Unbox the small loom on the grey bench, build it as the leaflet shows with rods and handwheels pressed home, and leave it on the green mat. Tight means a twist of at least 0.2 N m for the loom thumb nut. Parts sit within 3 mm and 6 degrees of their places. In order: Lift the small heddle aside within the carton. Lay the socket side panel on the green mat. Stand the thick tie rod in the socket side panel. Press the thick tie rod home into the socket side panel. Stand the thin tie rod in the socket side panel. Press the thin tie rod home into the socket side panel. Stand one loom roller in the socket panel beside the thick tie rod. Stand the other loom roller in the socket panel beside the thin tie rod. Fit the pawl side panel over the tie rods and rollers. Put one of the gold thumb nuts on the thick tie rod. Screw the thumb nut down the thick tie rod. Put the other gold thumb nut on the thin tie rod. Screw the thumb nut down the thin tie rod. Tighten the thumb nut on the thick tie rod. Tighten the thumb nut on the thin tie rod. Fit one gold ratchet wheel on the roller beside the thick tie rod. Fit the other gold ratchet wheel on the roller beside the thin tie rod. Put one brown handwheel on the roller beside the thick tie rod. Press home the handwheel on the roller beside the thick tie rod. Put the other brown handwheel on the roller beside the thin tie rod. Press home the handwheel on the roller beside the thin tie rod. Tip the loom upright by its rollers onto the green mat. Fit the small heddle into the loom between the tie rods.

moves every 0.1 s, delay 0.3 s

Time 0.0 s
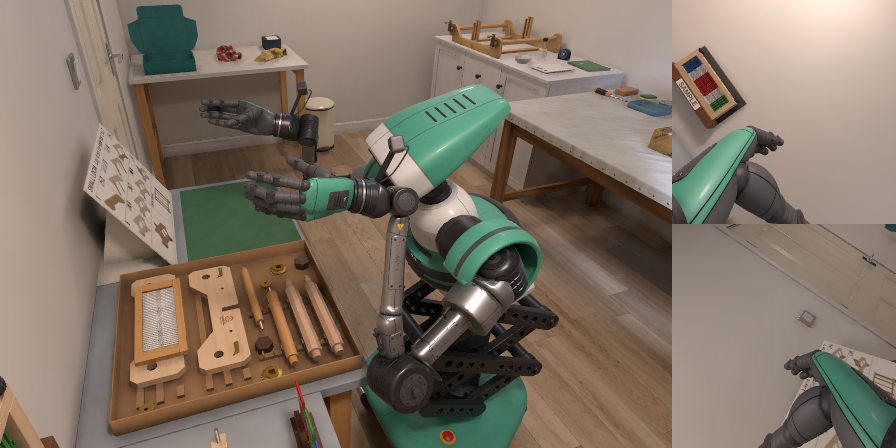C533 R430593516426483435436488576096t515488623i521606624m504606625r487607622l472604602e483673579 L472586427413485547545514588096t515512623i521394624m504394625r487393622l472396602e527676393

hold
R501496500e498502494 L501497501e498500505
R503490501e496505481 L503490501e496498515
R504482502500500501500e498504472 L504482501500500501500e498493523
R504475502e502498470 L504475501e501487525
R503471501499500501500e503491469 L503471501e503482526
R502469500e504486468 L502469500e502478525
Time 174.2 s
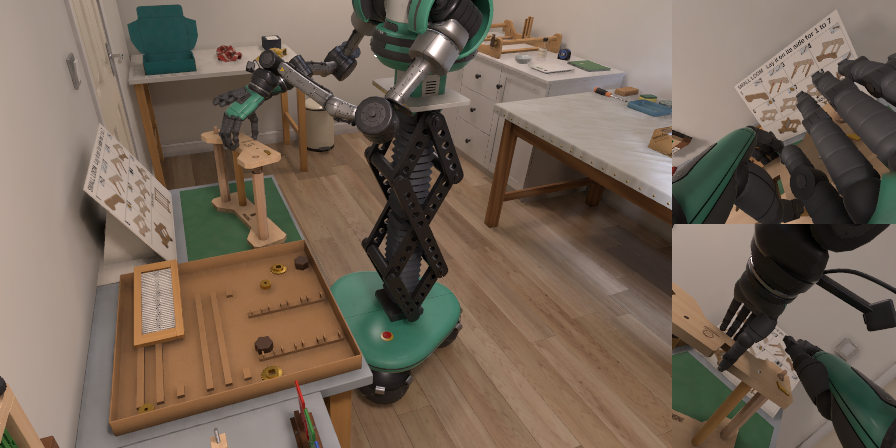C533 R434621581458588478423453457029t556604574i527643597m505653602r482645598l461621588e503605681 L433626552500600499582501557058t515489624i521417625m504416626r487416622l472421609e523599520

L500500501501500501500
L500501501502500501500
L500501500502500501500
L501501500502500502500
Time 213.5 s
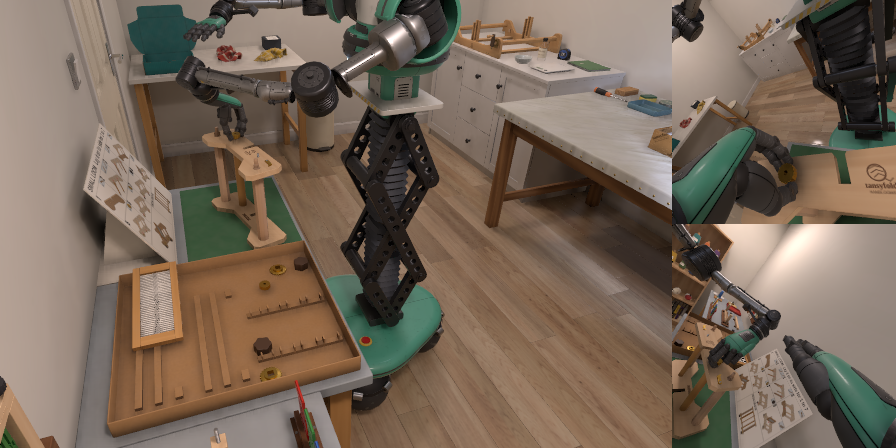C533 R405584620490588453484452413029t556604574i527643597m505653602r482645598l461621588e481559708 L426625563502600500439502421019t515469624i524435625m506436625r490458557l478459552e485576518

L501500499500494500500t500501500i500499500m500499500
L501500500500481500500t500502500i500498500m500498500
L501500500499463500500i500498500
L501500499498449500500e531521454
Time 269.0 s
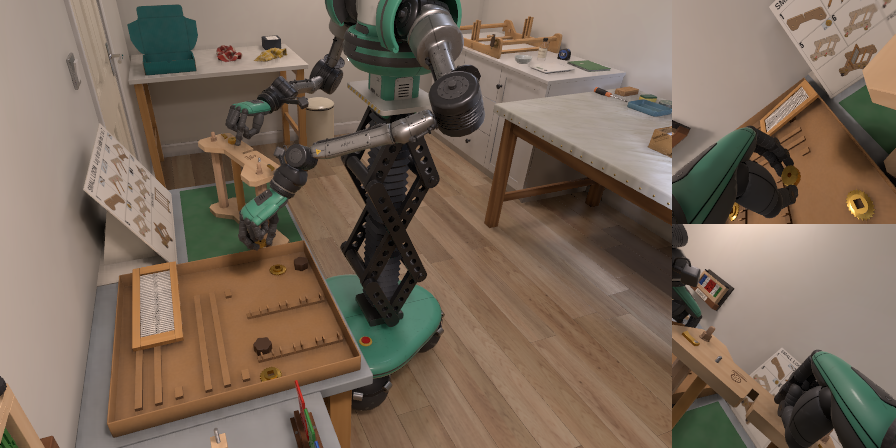C533 R432625548461579452451438438000t521544580i517547624m506543574r490541566l478539559e491613665 L455647470500600498590501543018t514472624i524437625m506441625r490458556l478459551e557571470

L497446518500493499500
L496453528500493499500
L494461538501493499500
L493473547500493500500e473522504
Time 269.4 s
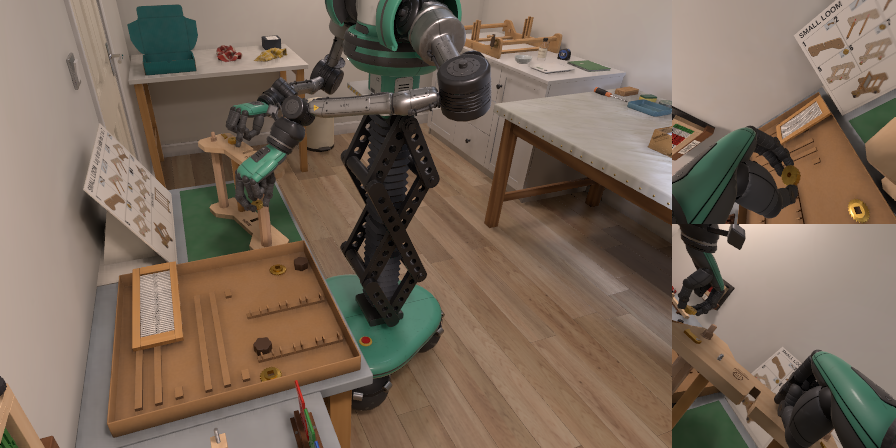C533 R432625548461579452451438438000t521544580i517547624m506544574r490541566l478539559e491613665 L454624475500600497586501552018t514472624i524437625m506441625r490457556l478458551e558564468

L493484553500493500500e465531509
L492493556500493500500e459536515
L492498557500493499500e455537520
L492500557500493499500
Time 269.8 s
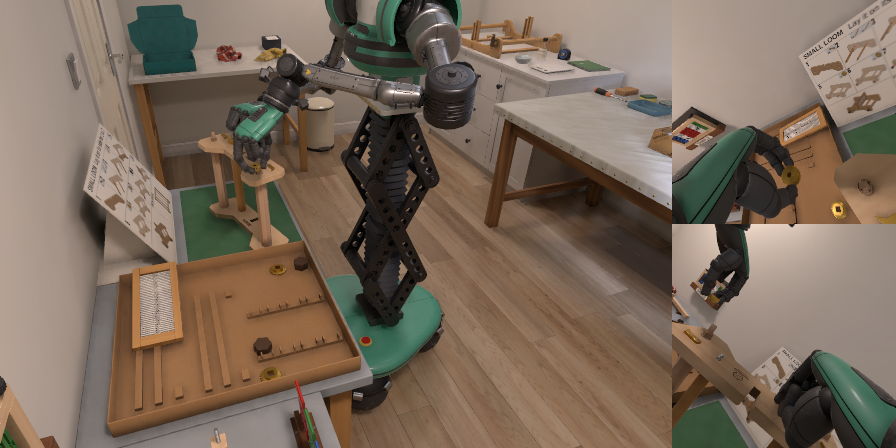C533 R432625548461579452451438438000t521544580i517547624m506543574r490541566l478539559e491613665 L452612493500600497580501560018t514472624i524437625m506441625r490457556l478458551e548572470

L493502555500493500500
L494510545500495500500
L496518532500496500500
L499522516
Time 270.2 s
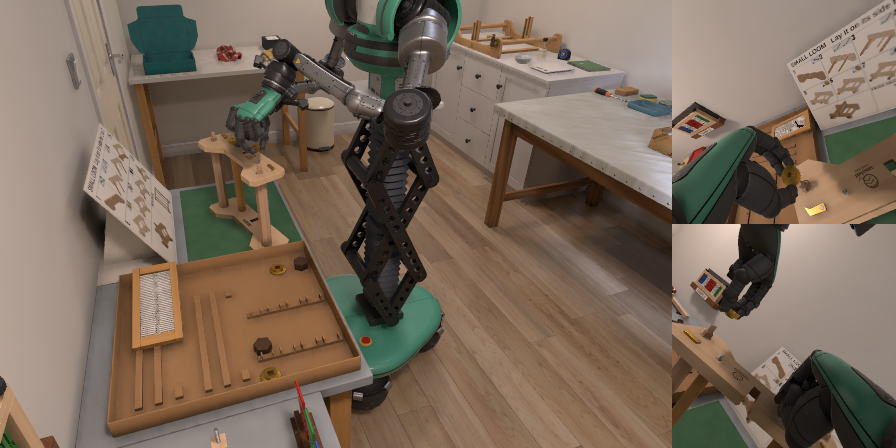C533 R432625548461579452451438438000t521544580i517547624m506543574r490541566l478539559e491613665 L449612516501600498574501568018t514472624i524437625m506441625r490457556l478458551e530586479

L500519505
L500511500
R500500500 L500504499
hold
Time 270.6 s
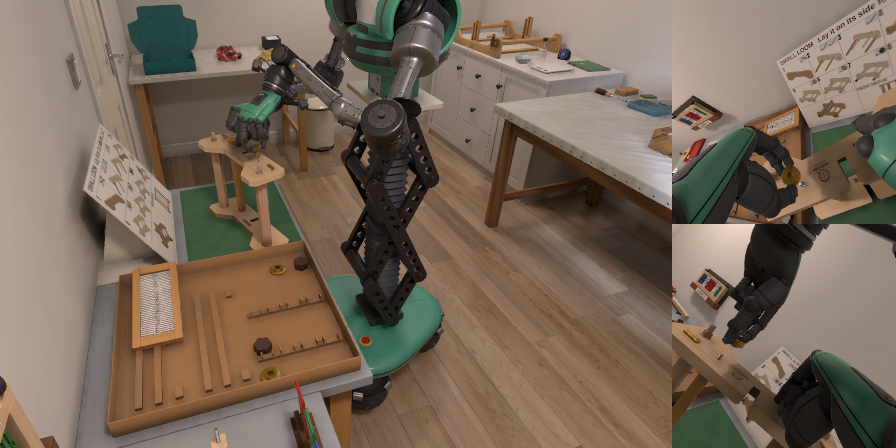C533 R432625548461579452451438438000t521544580i517547624m506544574r490541566l478539559e491613665 L448620525501600498571501570018t514472624i524437625m506441625r490457556l478458551e525591485

hold
hold
hold
R501501500
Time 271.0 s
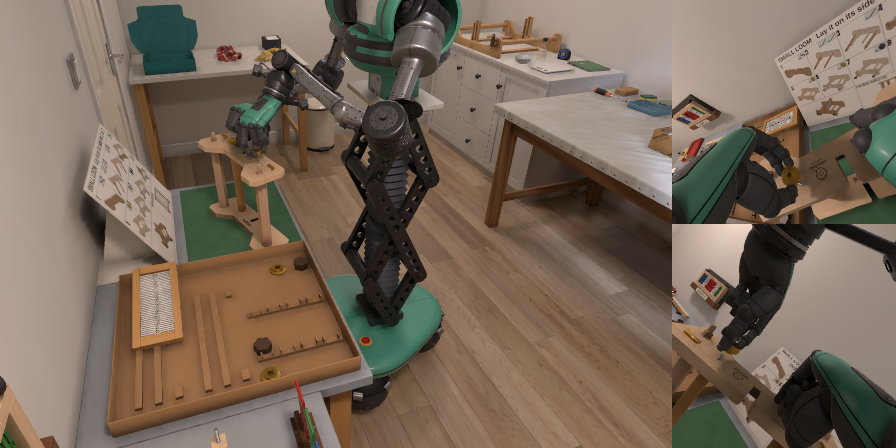C533 R432625548461579452451438438000t521544580i517547624m506543574r490541566l478539559e491613665 L448621525501600498571501570018t514472624i524437625m506441625r490457556l478458551e526591485

R501504500
R500506500
R500507500
R500508500i500499500
R500509500
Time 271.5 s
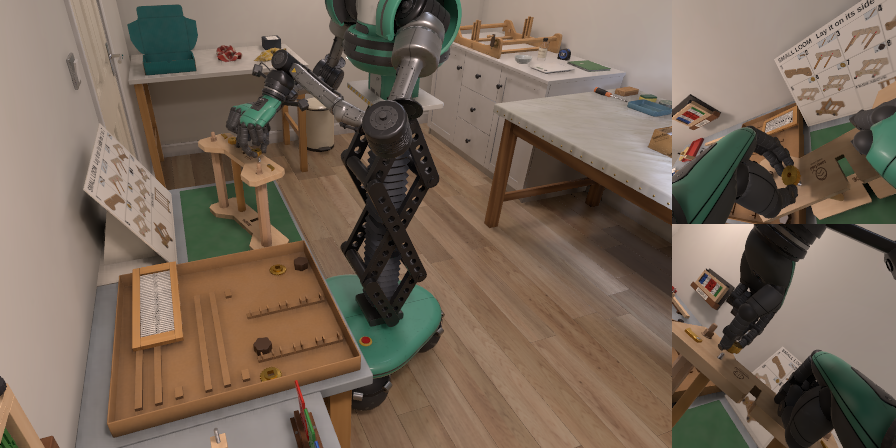C533 R432626548461579452451438438000t521544580i517547624m506543574r490541566l478539559e492613665 L448621525501600498571501570018t514472624i524437625m506441625r490457556l478458551e526591485

R500509500i500498499
R500510500i501495499
R500511500
R500512500i501493498 Lt503487497
